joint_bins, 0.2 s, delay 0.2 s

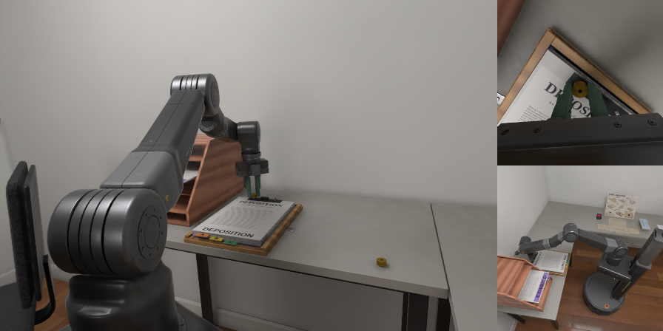R joints -31 73 31 0 75 150, 722 327 837, 0 0 -100, 88 -48 0, 22. Torso joints 447. Base. Camera -119 -429 1209, 72 66 -23, 66 -75 -6

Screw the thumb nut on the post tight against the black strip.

128 128 128 128 128 130 85 128 128 128 128
